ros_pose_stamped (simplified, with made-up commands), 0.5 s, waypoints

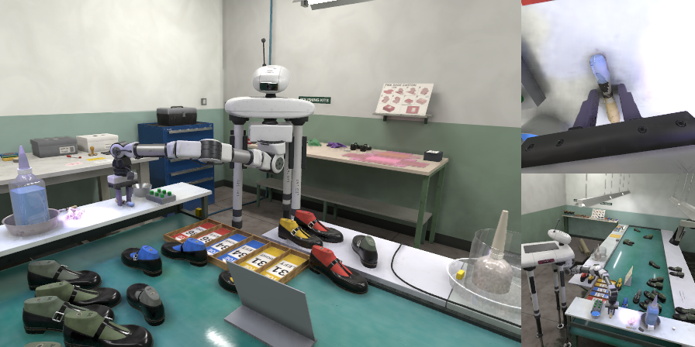R 410 -639 863, -1 -2 -100, 78 -62 1, 32. Base. Camera 1774 -180 1326, -97 8 -24, 8 100 2
pose: {position: {x: 0.4100, y: -0.6389, z: 0.8632}, orientation: {x: 0.900, y: 0.435, z: -0.008, w: 0.008}}
gripper: {position: 0.0318}
base: {forward: 0.0000, left: 0.0000, turn_left: 0.000}

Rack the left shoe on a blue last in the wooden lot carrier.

pose: {position: {x: 0.4284, y: -0.6281, z: 0.8994}, orientation: {x: 0.946, y: 0.324, z: -0.008, w: 0.007}}
gripper: {position: 0.0718}
base: {forward: -0.0001, left: 0.0001, turn_left: 0.000}
